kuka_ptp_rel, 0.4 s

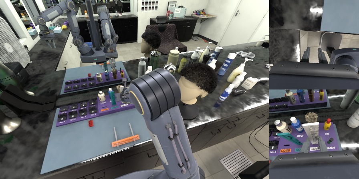R joints -49 44 -45 106 -55 1 70, 594 -107 125, 71 1 -71, 1 -100 -1, 27. L joints -86 23 -136 107 3 74 -51, 262 419 242, 0 0 -100, 0 -100 0, 25. Torso joints 582. Base. Camera 52 -23 682, 71 -22 -67, -29 -96 0

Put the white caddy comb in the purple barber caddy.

R: PTP_REL {A1 -0.18, A2 1.72, A3 -1.05, A4 -0.24, A5 0.63, A6 -1.52, A7 0.39}
R: GRIP(23.1)
